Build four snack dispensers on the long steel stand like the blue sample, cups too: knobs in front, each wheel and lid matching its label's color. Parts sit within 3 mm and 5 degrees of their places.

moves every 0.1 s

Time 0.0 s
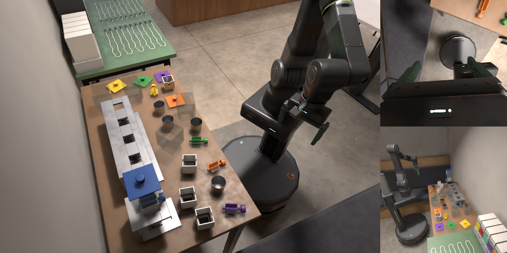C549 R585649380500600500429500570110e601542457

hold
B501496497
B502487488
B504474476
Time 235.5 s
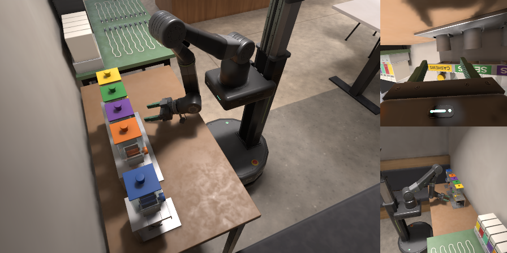C549 R446700455404528503497498400076e481594453

R523473500
R518484500
R511493500
R505497501
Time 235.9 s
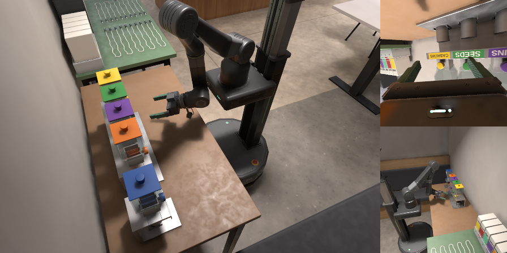C549 R454692454404528503497498400110e490587451

hold
hold
hold
hold
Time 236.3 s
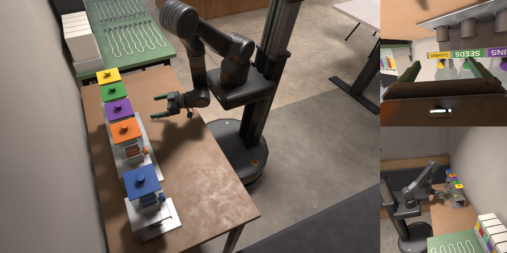C549 R454692454404528503497498400110e490587451

hold
hold
hold
hold
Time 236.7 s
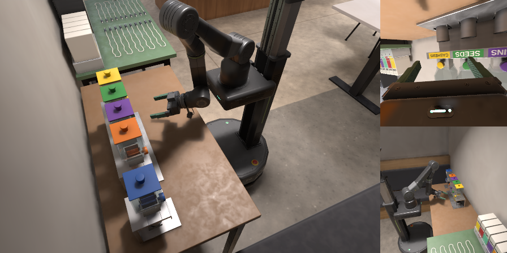C549 R454692454404528503497498400110e490587451

done
